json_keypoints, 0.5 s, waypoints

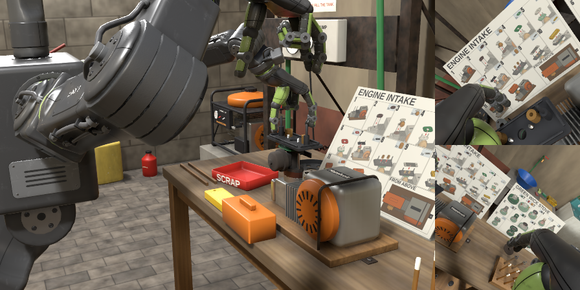R 350 -318 398, 0 0 -100, 100 0 0, 96, tips 15 -12 123, 23 106 124, 6 106 125, -10 40 67, -21 39 60. L 570 17 224, 2 1 -100, -100 -3 -2, 80, tips 15 0 124, 24 -94 125, 6 -94 125, -10 -40 66, -21 -39 60. Base. Camera 6 -954 474, 35 90 -26, 93 -37 -4
{"right": {"points": [350.6, -318.4, 518.3, 292.3, -318.3, 398.5, 408.3, -318.4, 398.2], "thumb": [15.1, -12.3, 123.0], "index": [23.2, 105.5, 124.3], "middle": [6.1, 106.3, 125.3], "ring": [-10.1, 39.6, 66.7], "little": [-21.1, 38.7, 60.0]}, "left": {"points": [567.0, 16.1, 343.6, 519.8, 15.7, 222.5, 619.3, 18.4, 224.7], "thumb": [14.5, 0.3, 124.2], "index": [23.9, -94.2, 125.4], "middle": [6.3, -94.4, 125.4], "ring": [-9.7, -40.2, 66.1], "little": [-21.3, -39.4, 59.5]}, "base": [0.0, 0.0, 0.000]}

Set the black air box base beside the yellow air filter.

{"right": {"points": [350.5, -318.8, 518.3, 292.2, -318.4, 398.5, 408.2, -318.6, 398.1], "thumb": [14.9, -12.0, 123.1], "index": [22.6, 105.6, 124.2], "middle": [5.4, 106.3, 125.3], "ring": [-10.2, 39.7, 66.6], "little": [-21.4, 39.0, 60.6]}, "left": {"points": [566.9, 15.7, 308.7, 519.8, 15.9, 187.7, 619.0, 17.9, 189.7], "thumb": [14.6, 0.9, 124.6], "index": [23.8, -94.6, 125.4], "middle": [6.3, -94.9, 125.3], "ring": [-9.8, -40.3, 65.9], "little": [-20.9, -39.5, 59.6]}}
